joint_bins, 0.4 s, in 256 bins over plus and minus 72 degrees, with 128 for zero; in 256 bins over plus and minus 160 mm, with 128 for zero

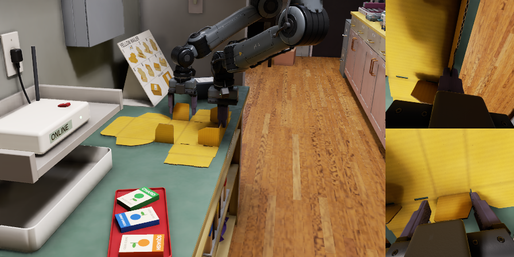R joints 12 2 -26 55 -16 -64 -50, 420 -116 843, 1 0 -100, 100 0 1, 76. L joints -7 11 -46 83 -5 -70 -38, 243 42 864, 1 0 -100, -100 0 -1, 3. Torso joints 717. Base. Camera 62 1352 1350, 20 -91 -36, -98 -21 0

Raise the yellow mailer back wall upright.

119 131 129 145 125 120 131 206 128 128 128 128 128 128 128 0 128 128 128 128
